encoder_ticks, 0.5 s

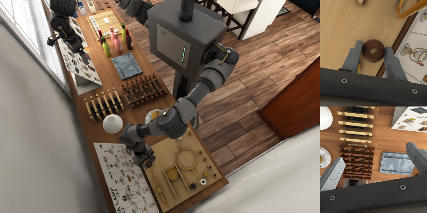R joints 140 40 -130 108 -75 33 149, 483 -344 418, 0 0 -100, 0 -100 0, 110. L joints 86 6 -130 65 -72 0 60, 585 255 60, 3 40 -91, 100 -5 1, 39. Torso joints 821. Base. Camera 678 430 1079, -36 -33 -87, -69 72 0
3636,2506,574,3280,1192,2421,3748,110,3023,2119,572,2791,1232,2042,2730,39,821,0,0,2048

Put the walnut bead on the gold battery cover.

3634,2507,575,3282,1193,2419,3749,110,3167,2098,574,3072,1193,2148,3058,29,822,0,0,2048
